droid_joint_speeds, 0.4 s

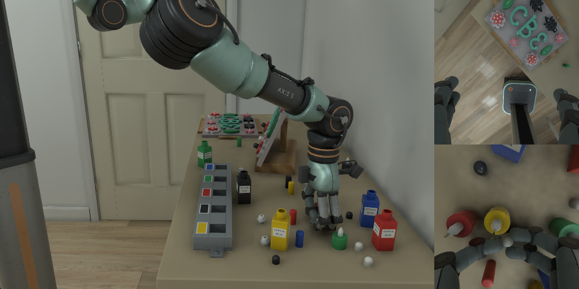R joints -6 37 65 41 -63 105, 332 -528 6, 0 -1 -100, -52 -86 0, 4, tips 0 -12 129, 12 11 131, -12 6 129. L joints 35 -7 80 -6 -115 91, 579 187 287, 0 0 -100, 0 -100 0, 126, tips 0 75 145, 12 -74 147, -12 -74 147. Torso joints 930. Base. Camera -273 -887 420, 64 70 -33, 74 -68 0

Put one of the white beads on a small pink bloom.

[-0.28, 0.21, 0.49, 0.13, -0.14, -0.03, 1.00, 0.000, 0.000, 0.000, 0.000, 0.000, 0.000, 0.000, 0.000, 0.000, 0.00, 0.00, 0.00, 0.00, 0.00, 0.00, 0.00, 0.000, 0.000, 0.000, 0.000, 0.000, 0.000, 0.000, 0.000, 0.000, 0.000, 0.000, 0.000, 0.000]
